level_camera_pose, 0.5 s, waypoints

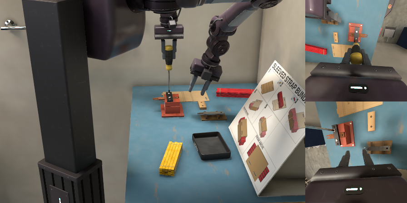R 158 589 1457, -32 92 20, 94 33 1, 40. L 54 474 1540, 0 100 0, -100 0 -3, 29. Base. Camera 707, -1 40 92, 100 2 0
R540647614468592520594533501040 L513618635500600500400500497029 B500500500

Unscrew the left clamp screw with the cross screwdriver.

L513619635500600500465500406000
